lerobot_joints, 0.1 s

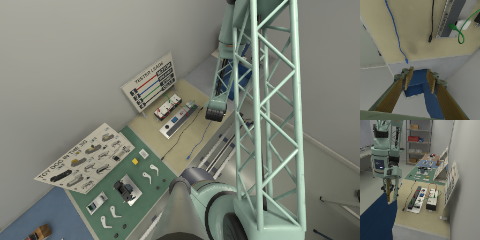R joints -43 62 141 19 -67 -143, 590 382 141, 68 22 -70, 2 95 32, 50. Torso joints 334. Base. Head 42 66. Camera 24 249 940, 30 27 -91, 67 -74 0
{"j1.pos": -42.8, "j2.pos": 61.9, "j3.pos": 141.1, "j4.pos": 18.8, "j5.pos": -66.8, "j6.pos": -143.3, "grip.pos": 28, "t1.pos": 334.4, "forward.pos": 0.0, "left.pos": 0.0, "turn_left.pos": 0.0, "pan.pos": 42.0, "tilt.pos": 66.1}

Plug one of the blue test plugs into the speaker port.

{"j1.pos": -43.3, "j2.pos": 64.5, "j3.pos": 139.4, "j4.pos": 24.4, "j5.pos": -68.2, "j6.pos": -154.0, "grip.pos": 28, "t1.pos": 334.5, "forward.pos": -0.1, "left.pos": 0.0, "turn_left.pos": 0.0, "pan.pos": 41.8, "tilt.pos": 65.9}
